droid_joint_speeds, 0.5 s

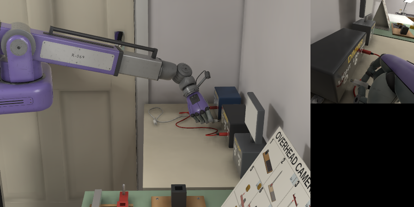R joints -3 74 140 130 66 -46, 736 -101 30, 51 -12 -85, -22 -98 0, 0, tips 17 36 104, 19 58 104, 7 33 70, -8 29 64, -17 31 56. Torso joints 621. Base. Camera 166 -1605 720, 21 91 -36, 97 -22 0

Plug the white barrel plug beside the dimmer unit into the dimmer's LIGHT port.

[0.02, 0.01, 0.017, 0.02, -0.01, -0.06, 1.00, 0.000, 0.000, 0.000, 0.000, 0.000, 0.000, 0.000, 0.000, 0.000, 0.000, 0.000, 0.000, 0.000, 0.000, 0.000, 0.000, 0.000, 0.000, 0.000]
